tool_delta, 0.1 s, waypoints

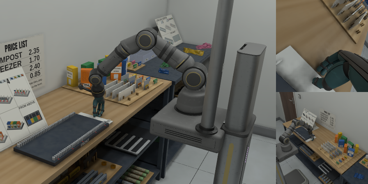R -165 740 1547, -16 93 -34, 42 37 83, 16, tips 13 25 104, 18 53 105, 3 54 105. Base. Camera 757, 2 36 93, 100 -6 0

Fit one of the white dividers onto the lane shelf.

R500494505499501500501t500501499i500501500m500500500 B500501501
